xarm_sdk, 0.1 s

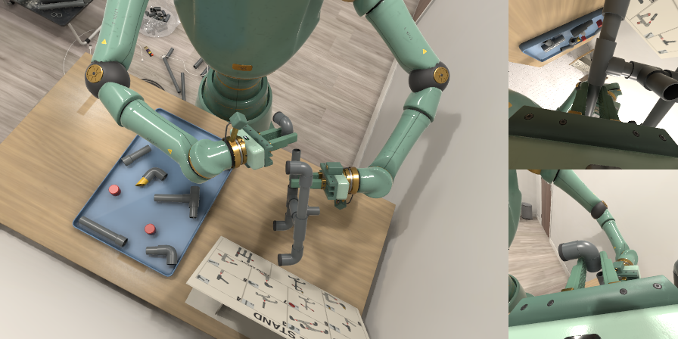R 450 103 271, -45 88 -14, 72 45 52, 25. L 522 144 168, 4 -100 -9, 75 -3 66, 20. Base. Camera 802 -46 921, -37 11 -92, -3 99 12
right.set_servo_cartesian([449.9, 102.6, 271.2, 104.7, -57.2, -165.5])
right.set_gripper_position(195)
left.set_servo_cartesian([521.6, 143.6, 168.3, 97.9, 48.1, 8.0])
left.set_gripper_position(154)
base.move(0.0, 0.0, 0.0)

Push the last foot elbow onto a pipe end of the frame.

right.set_servo_cartesian([459.8, 115.1, 266.8, 96.7, -57.8, -159.8])
right.set_gripper_position(2)
left.set_servo_cartesian([520.5, 142.8, 163.6, 106.8, 55.6, 18.4])
left.set_gripper_position(0)
base.move(0.0, 0.1, 0.0)
